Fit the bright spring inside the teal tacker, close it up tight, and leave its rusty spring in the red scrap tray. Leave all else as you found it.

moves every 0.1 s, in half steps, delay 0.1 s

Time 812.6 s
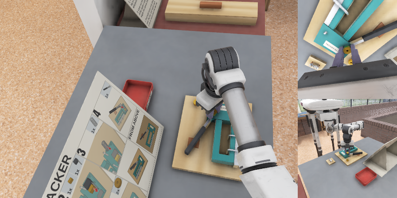C555 R529673351500600500435500424021e551629264

R502500501502390501500
R502500501502390501500
R502500501502390501500
R502500501501390498500
R502500501503390499500
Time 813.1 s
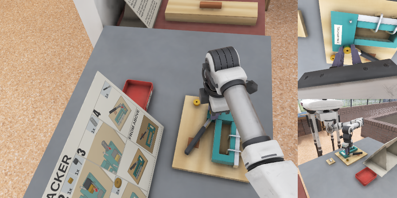C555 R529673351500600499529499404021e553621264

R502500501503388499500
R501500503502388501500
R501500503502390501500
R501500503503390499500
R501500503502390501500e503492499
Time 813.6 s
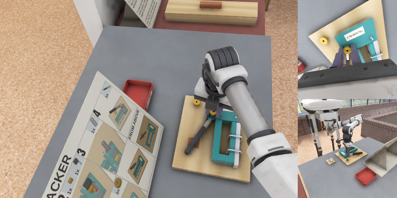C555 R529673350501600499596499473021e555613264

R501500503502390501500
R501500503502390501500e497510498
R501500503502390501500
R499500504502390501500e502494501
R498500503502388501500e498506499
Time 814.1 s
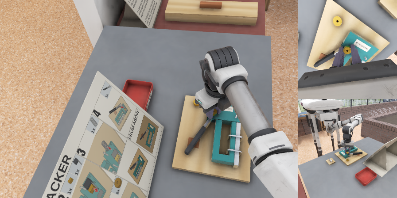C555 R529673351501600499581500559021e555613264

R498500503502388501500
R499500502502390501500e497512498
R499500502501390503500e499506497
R499500502502390501500e503496499
R499500502502390501500e500502500
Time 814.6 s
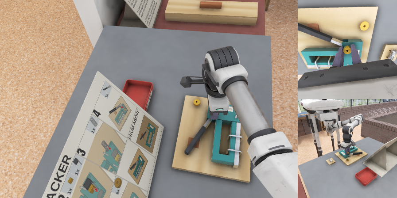C555 R529673351501600499493501600021e555614264

R499500502502388501500
R499500502502388501500e500500500
R499500502502396501500e497506501
R499500502502434501500
hold
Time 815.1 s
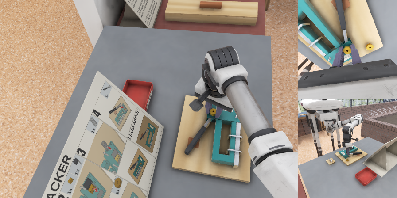C555 R529673351501600500414501552021e555613264

hold
hold
R500500500500500500510
R500500500502500501509
hold
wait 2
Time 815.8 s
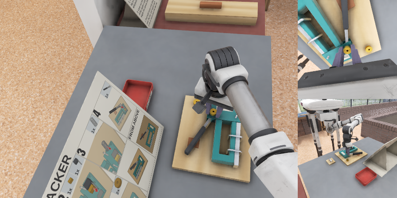C555 R529673351500600500412500548023e556613264

hold
R500500500499524502500
R500500500497566501500e490524501
R500500500498598499500
R499500502500610500500
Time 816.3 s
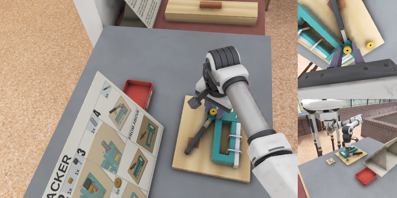C555 R529673351500600500431500572030e555615264

R500500500500610500500
R500500500500610500500
R498500499500610500500
R500502500497610501500e490534501
R500500500499610502500
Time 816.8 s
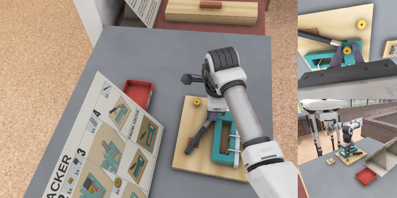C555 R529673351500600500534500594030e552625264

R500500500500612500500
R500500500498612499500e497510501
R500500500498610499500e501490503
R500500500500610500500
R500500500500610500500
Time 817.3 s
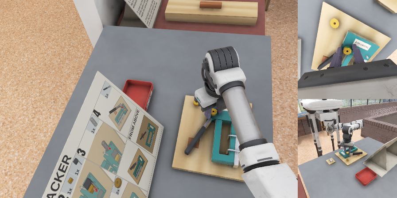C555 R529673351500600500595500531030e551627264

R500502500500610500500e503490499
R500500500499610502500
R500498500499610502500
R500500500498612499500e496512502
R499500502498612499500e502488501
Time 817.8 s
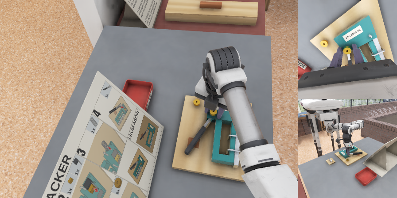C555 R529673351500600500577500437030e551628264

R500500500500610500500
R500500500500610500500
R500502500500610500500e501498498
R500500500500610500500e503488499
R501498498499610502500
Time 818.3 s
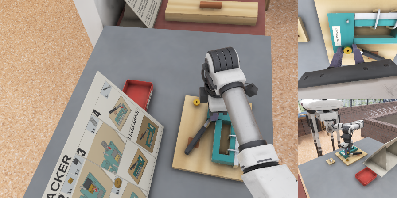C555 R529673351500600500488500401030e551628264

R500500500497610501500
R499500502498612499500
R500500500500588500500
R501500498500544500500
hold
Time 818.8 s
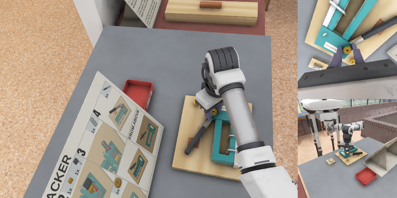C555 R529673351500600500415500448030e550632265

hold
R500502500500498500471
hold
R500500500
hold
hold
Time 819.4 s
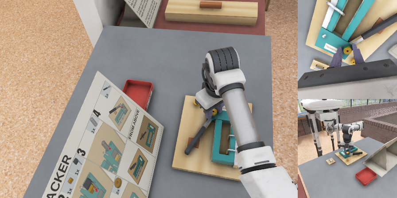C555 R529673351500600500415500448030e550632265

hold
R500500500500476500500
R500500500500434500500
R500500500500402500500
R502498501502392501500
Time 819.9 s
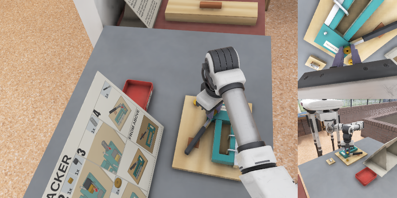C555 R529673351500600500428500431021e550631265

R502498501502390501500
R502498501500390500500
R500498500501390498500
R499498502502390501500
R499498502502388501500
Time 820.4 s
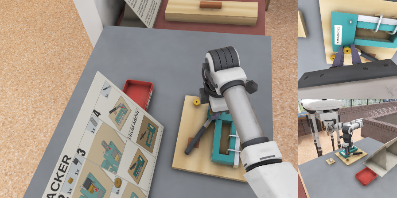C555 R529673351500600500529500404021e552622264

R501498503502388501500
R501498503502390501500
R501498503502390501500
R499496502502390501500
R499496502502390501500e504492498
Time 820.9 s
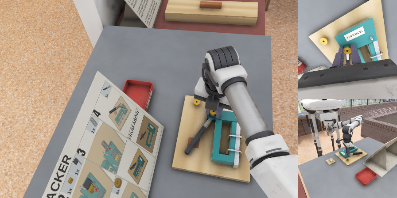C555 R529673351500600499593499464021e554615264

R499496502503390502500
R501496503503390502500e504494498
R501496503502388501500e500500500
R499496502502388501500e502496501
R499496502502390501500e498506499
